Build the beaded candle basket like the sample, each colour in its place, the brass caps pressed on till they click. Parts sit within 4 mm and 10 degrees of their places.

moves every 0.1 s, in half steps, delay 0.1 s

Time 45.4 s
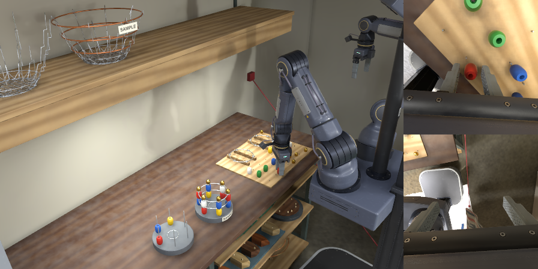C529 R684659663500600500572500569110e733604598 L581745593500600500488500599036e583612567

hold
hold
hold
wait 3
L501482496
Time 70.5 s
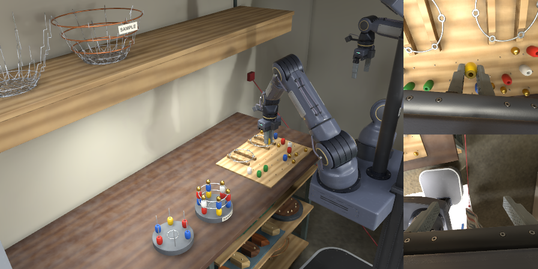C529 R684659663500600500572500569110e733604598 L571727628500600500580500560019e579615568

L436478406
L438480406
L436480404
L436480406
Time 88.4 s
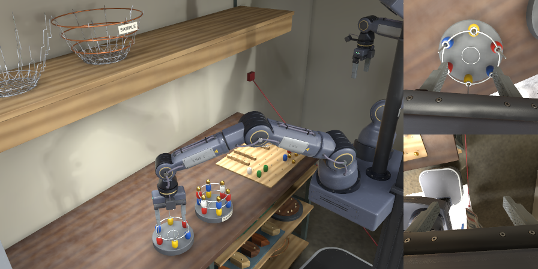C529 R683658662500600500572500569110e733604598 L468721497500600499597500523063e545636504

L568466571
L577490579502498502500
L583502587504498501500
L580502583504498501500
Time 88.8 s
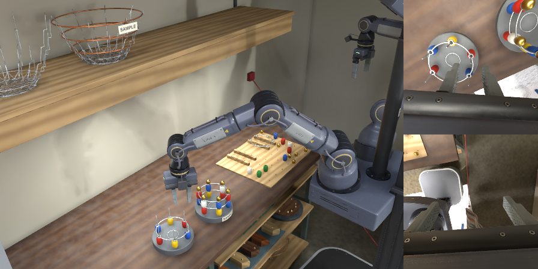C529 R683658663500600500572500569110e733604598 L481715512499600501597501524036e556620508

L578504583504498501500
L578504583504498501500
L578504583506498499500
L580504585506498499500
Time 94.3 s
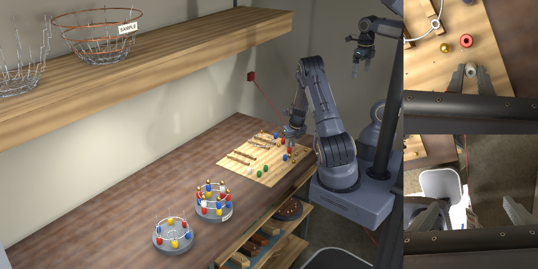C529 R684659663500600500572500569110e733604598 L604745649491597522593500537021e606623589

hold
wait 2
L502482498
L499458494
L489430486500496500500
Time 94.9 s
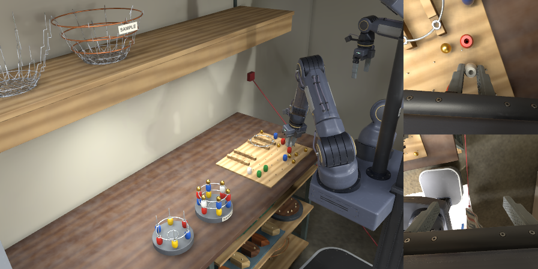C529 R684659663500600500572500569110e733604598 L604741649491597522593500537020e606621587

L474418470500494500500
L454430445500492500500
L435454424500490500500
L425476414500488500500
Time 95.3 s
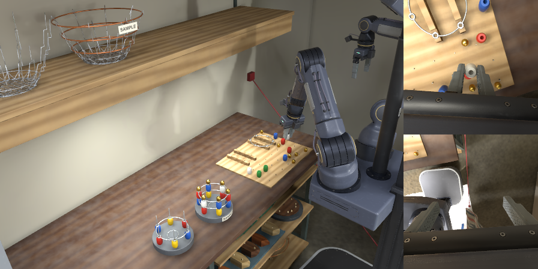C529 R684659663500600500572500569110e733604598 L595727639490597522591500542020e600610573

L423482412500488500500
L421484411500488500500e443482445
L423484412498488500500e445486443
L423484412498488500500e449490440
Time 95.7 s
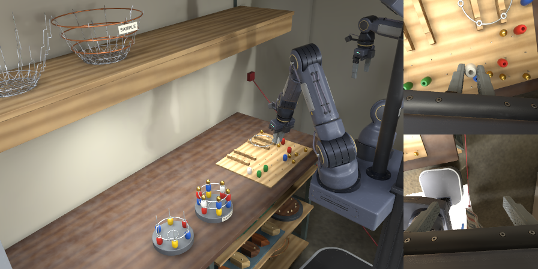C529 R684658663500600500572500569110e733604598 L579723621489597521587499550020e591603559

L423484412500488502500
L421484411500488502500
L423484412500490500500
L421484411498488500500
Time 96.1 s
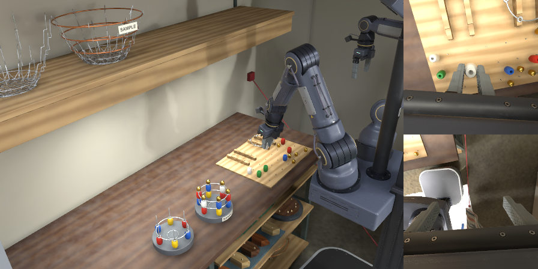C529 R684659663500600500572500569110e733604598 L563719603487597520582500557020e585600543

L423484412498488500500
L423484412498488500500
L423484414500488500500
L423484412500488502500
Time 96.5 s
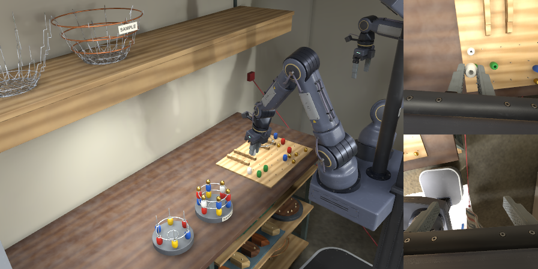C529 R684658663500600500572500569110e733604598 L544715583485597518577500564020e581599527

L425484414500490502500
L425484414500490500500
L423484414500488500500
L421486413500488500500
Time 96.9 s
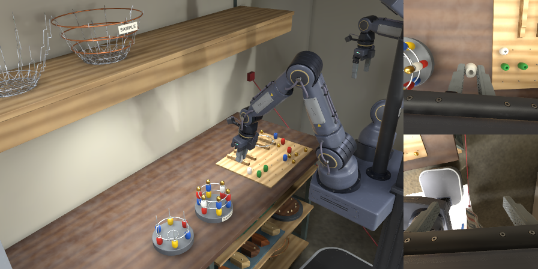C529 R684658663500600500572500569110e733604598 L530712568484597518572499569020e582599517

L423490412498488500500
L423496410498488502500
L423502412500490502500
L423506412500490500500
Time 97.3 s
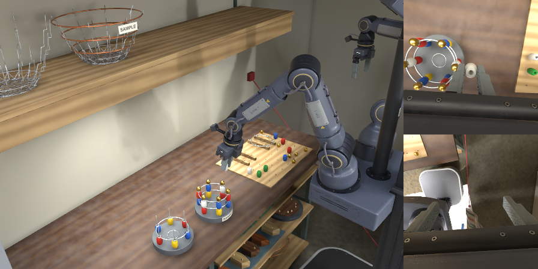C529 R684658663500600500572500569110e733604598 L514711550482597516566500575020e579601513

L423508412500488500500
L423510412498488500500
L425510414498488502500
L425508412500490502500
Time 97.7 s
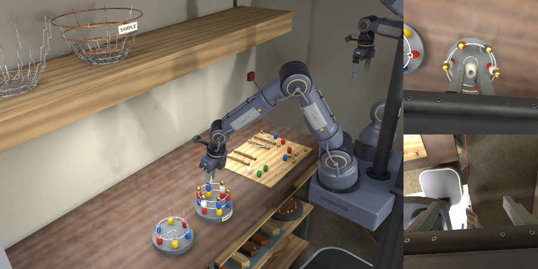C529 R684658663500600500572500569110e733604598 L498713532481597514560500580020e571606512

L423508412500490502500
L423510412500488500500
L423510412500488500500
L423508412500488500500
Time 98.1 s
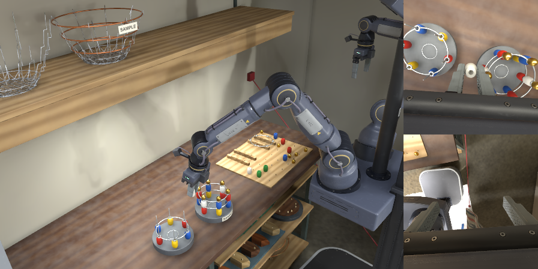C529 R683658663500600500572500569110e733604598 L481714514480597513553499585020e561614509

L423508412500488502500
L425508414498488502500
L428508416498490502500
L435508424500490502500
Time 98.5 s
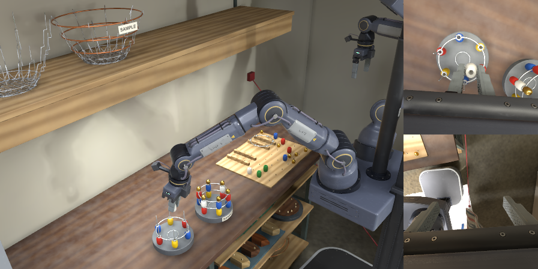C529 R683658663500600500572500569110e733604598 L465716497479597511546500589020e550628504

L444506435500492502500
L462504456
L479502473498498500500
L494500489
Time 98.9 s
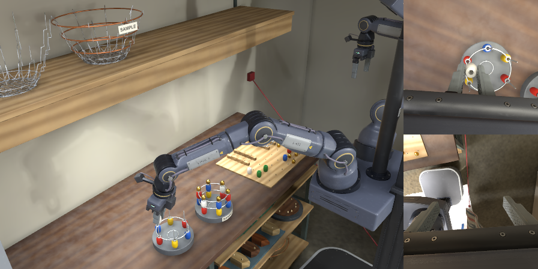C529 R683658662500600500572500569110e733604598 L456717487479597510543500590020e543641500

hold
hold
hold
L506510501
L506522501
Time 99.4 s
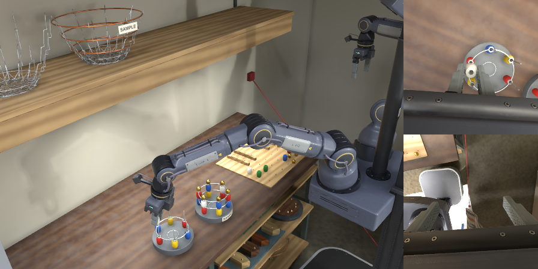C529 R683658662500600500572500569110e733604598 L456717486479597510543500590020e543641500

L506534501
L504538499
L504548499
L504552499
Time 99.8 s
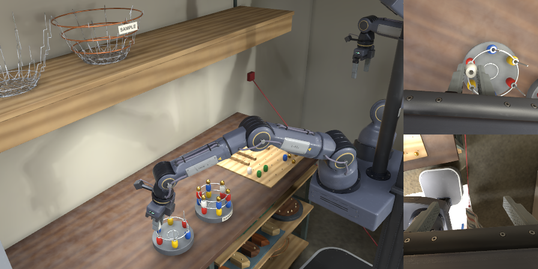C529 R683658663500600500572500569110e733604598 L456725486479597510543500590020e542644500

L504544499
L504526499500500502516
L504510499
hold
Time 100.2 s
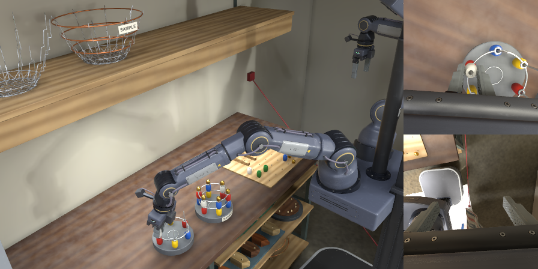C529 R683658662500600500572500569110e733604598 L456732486478597510543500590030e541647500

hold
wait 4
L507500503
L509500503
hold
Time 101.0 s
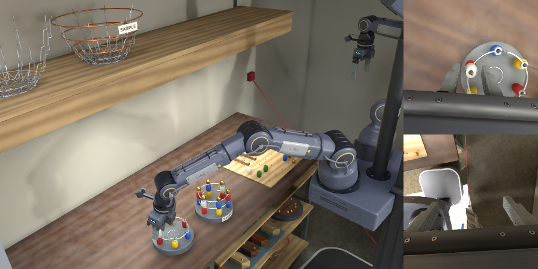C529 R683658662500600500572500569110e733604598 L456732487478597510543500590036e541646500

hold
hold
L504482501
L504460501
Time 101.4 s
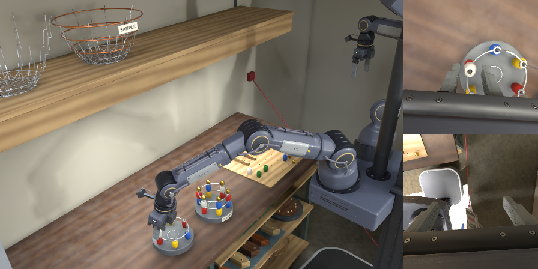C529 R683658662500600500572500569110e733604598 L456731487478597510543500590036e541646500

L511428506
L521416516
L544430543500498500500
L567466565
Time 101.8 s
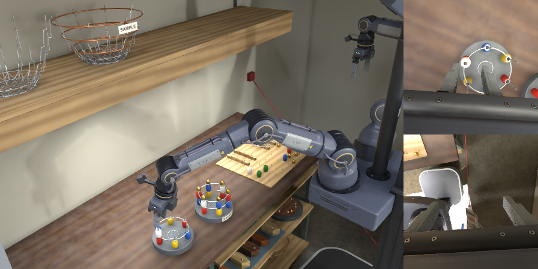C529 R683658662500600500572500569110e733604598 L460716491478597510542500591036e547633502

L581488579500498500500
L581498579502496500500
L582504581
L584504580500496498500
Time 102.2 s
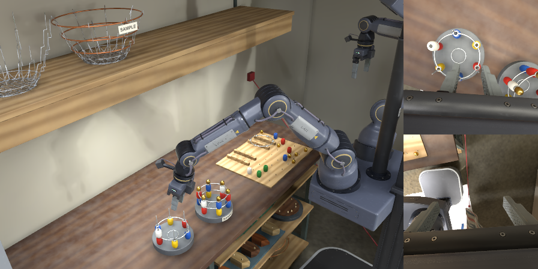C529 R683658663500600500572500569110e733604598 L476714507478597510540500592036e558617508

L584504580
L582504581500498500500
L582504581502496500500
L582502581
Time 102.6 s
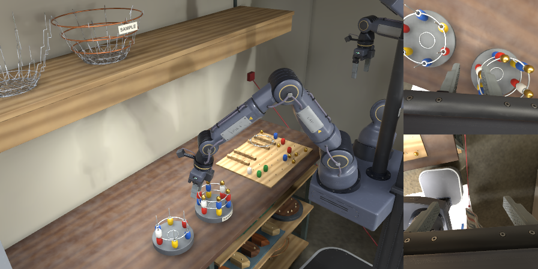C529 R684658663500600500572500569110e733604598 L493715524477597509538500593036e568608513

L582504581500496498500
L579504579
L580504581500498500500
L581502579502496500500
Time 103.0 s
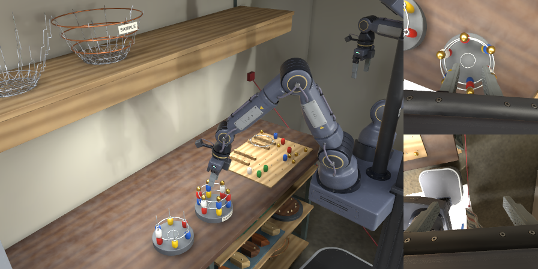C529 R684658663500600500572500569110e733604598 L509716541477597508536501593036e576602517

L581504579
L582506581500496500500
L580510581500496500500
L579512579
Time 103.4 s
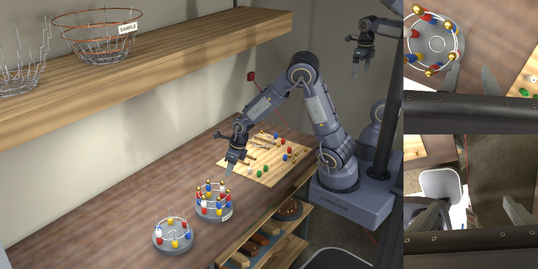C529 R684658663500600500572500569110e733604598 L525717558477597508533500594036e582599522

L582514581500496500500
L579516579
L580516581502496500500
L582516581
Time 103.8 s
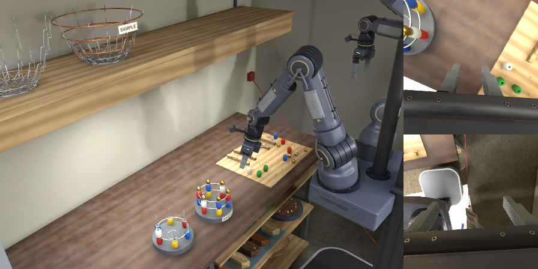C529 R684658663500600500572500569110e733604598 L541720575477597507531500595036e586598535

L581516579500496498500
L582516581
L580516581502496500500
L581516579
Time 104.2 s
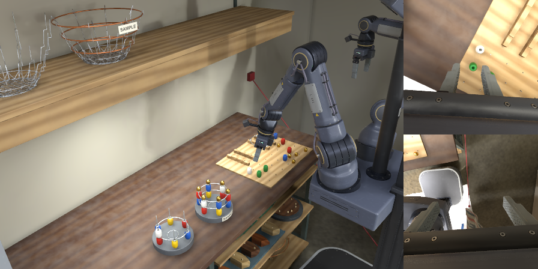C529 R684659663500600500572500569110e733604598 L558723592477597506529500596036e595599550

L581516577502498500500
L581516579500496500500
L579518579
L579518579500498500500
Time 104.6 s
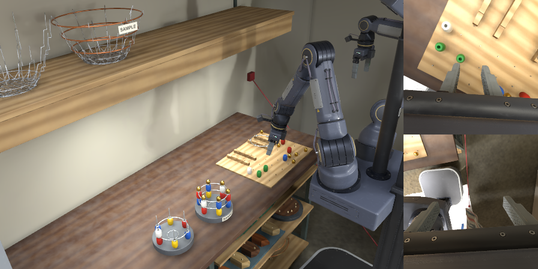C529 R684659663500600500572500569110e733604598 L574726609476597506526501596036e606603564

L579516577502498500500
L577516576502496500500
L579518577
L574520574500498498500
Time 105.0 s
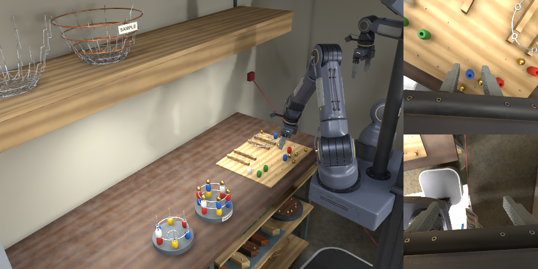C529 R684659663500600500572500569110e733604598 L592730627476597505524500597036e617609575

L564524564502498498500
L549528548502498500500
L532526529
L517522513
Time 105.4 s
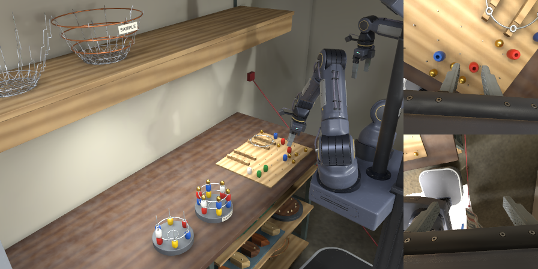C529 R684659663500600500572500569110e733604598 L601735636476597505523500597036e624616582

L505514503
L500506498
hold
hold
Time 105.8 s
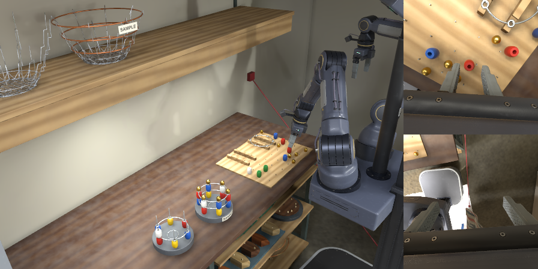C529 R684659663500600500572500569110e733604598 L602736637477597506523500597036e625617584

hold
hold
L499502496
L497502494
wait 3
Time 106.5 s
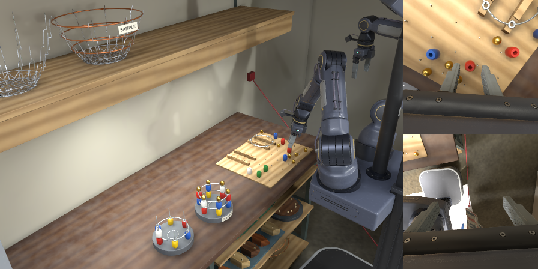C529 R684659663500600500572500569110e733604598 L601736637477597506523500597036e624617584

L499520496
L499540496
L499546496
L502534498
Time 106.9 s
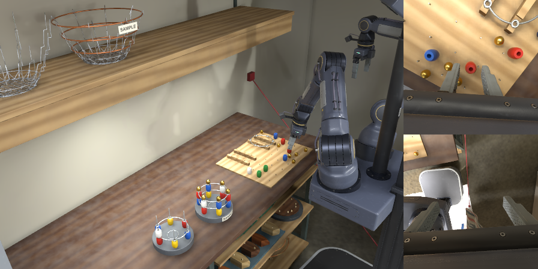C529 R684659663500600500572500569110e733604598 L601741637477597505523500597036e625621587

L502520498
hold
hold
L499500496500498500474
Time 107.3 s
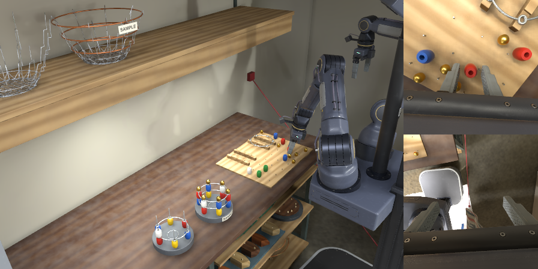C529 R684659663500600500572500569110e733604598 L601745637477597506523500597036e625622588

hold
L500500498500500500500
hold
hold
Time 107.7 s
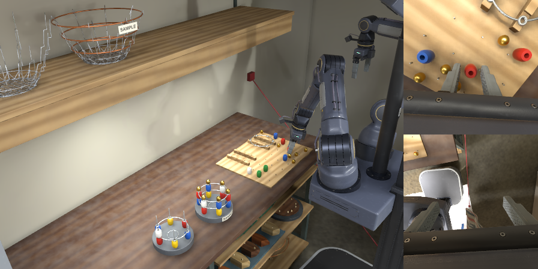C529 R684659663500600500572500569110e733604598 L601745637477597505523500597020e625622588

hold
hold
hold
L501484496
L499462494
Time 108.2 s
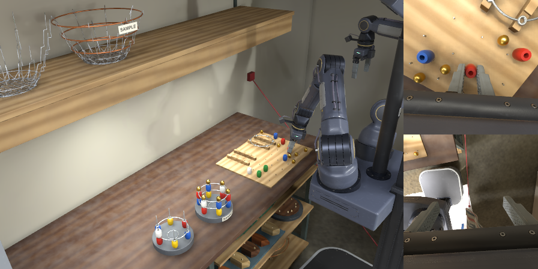C529 R684659663500600500572500569110e733604598 L601744637477597505523500597019e625622588

L490434488
L475418474
L453430454
L431452433
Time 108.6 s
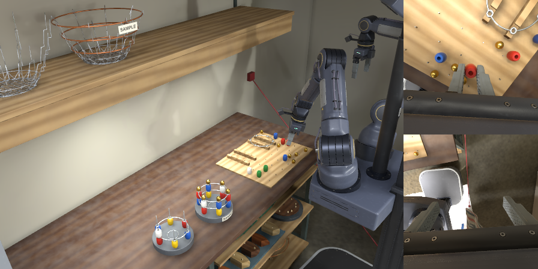C529 R684659663500600500572500569110e733604598 L596729632477597506523500597019e621611577

L419472423
L417480422
L416482420
L419484421
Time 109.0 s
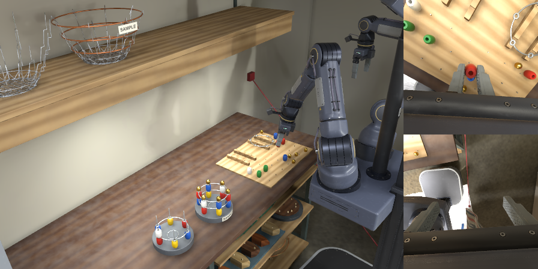C529 R684659663500600500572500569110e733604598 L579724617477597506523500597019e610604567

L416482420
L419482421e431488454
L419482421e432492451
L416482420e438494450
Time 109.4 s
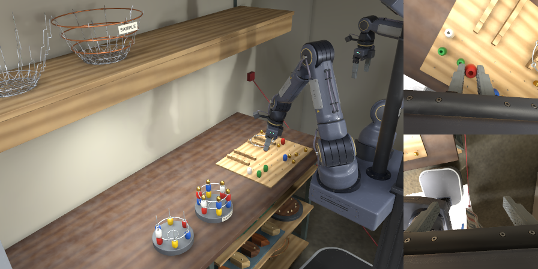C529 R684659663500600500572500569110e733604598 L562720601477597506523500597019e598599554

L419484421
L419484421
L419482421
L416480420
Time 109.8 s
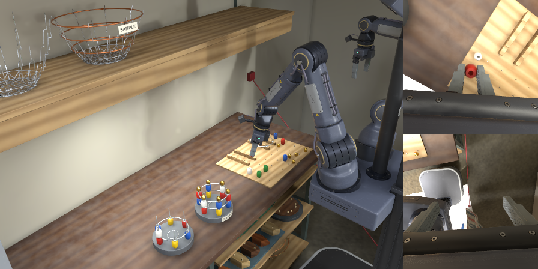C529 R684659663500600500572500569110e733604598 L544716585477597506523500597019e590598540

L419482423
L419482421
L419484423
L419484421
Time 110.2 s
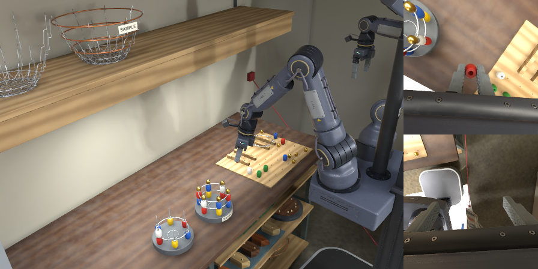C529 R684658663500600500572500569110e733604598 L527712569477597506523500597019e584598529

L417488422
L419494423
L421500423
L418506419
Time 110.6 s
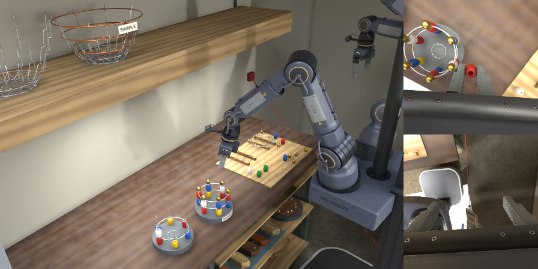C529 R684658663500600500572500569110e733604598 L510711553477597505523500597019e578601523

L416508420
L419510421
L418510419
L419510421
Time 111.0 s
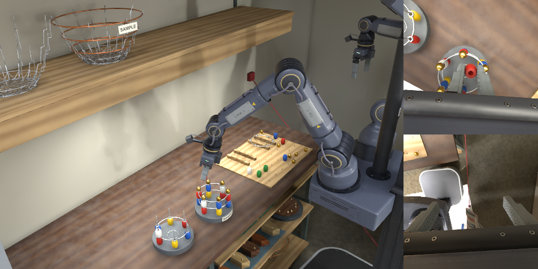C529 R684658663500600500572500569110e733604598 L490713535477597505523500597019e569606521

L419510421
L419510421
L418510419
L419510421
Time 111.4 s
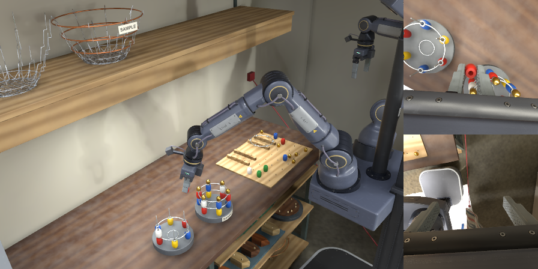C529 R684658663500600500572500569110e733604598 L475714521477597505523500597019e557616517

L421510423
L421508425
L431506433
L446506447
